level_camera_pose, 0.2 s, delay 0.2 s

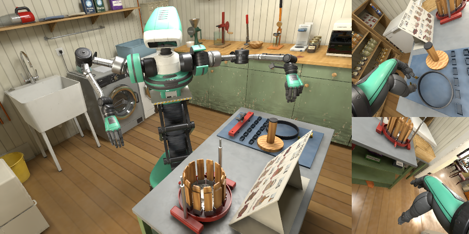R -385 672 962, 0 100 0, 41 0 -91, 96, tips 15 -12 123, 21 105 125, 4 106 125, -12 107 122, -28 104 102. L 581 579 1084, 0 100 -2, 8 2 100, 21, tips 15 -29 124, 23 -65 126, 7 -66 125, -10 -41 66, -21 -39 59. Base. Camera 808, -5 50 86, 99 10 0
R404668490500600500541500409096t500500500i500500500m500500500r500500500l500500500 L645645521500600498508502600021t500500500i500500500m500500500r500500500l500500500 B500500500

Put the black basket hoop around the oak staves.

Ri500501500 L646669536496586449506552586020m500501500r500500501l500500501
